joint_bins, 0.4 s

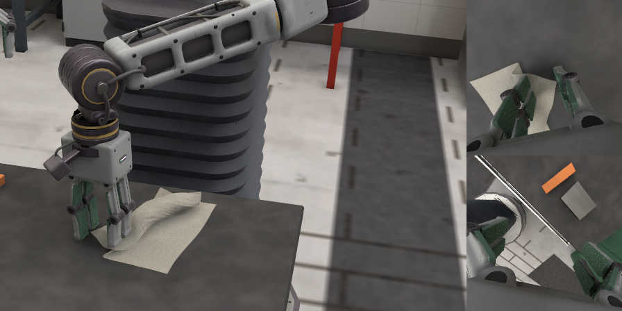R joints 89 65 -79 118 94 -99 25, 487 -269 187, 0 0 -100, 47 -88 0, 112. L joints 89 11 -104 64 93 -79 41, 658 8 19, 1 5 -100, -22 -97 -5, 42. Torso joints 361. Camera 1568 323 650, -87 -12 -47, -17 98 6

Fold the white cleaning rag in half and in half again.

128 128 128 128 128 128 128 255 127 129 129 127 129 128 125 43 128
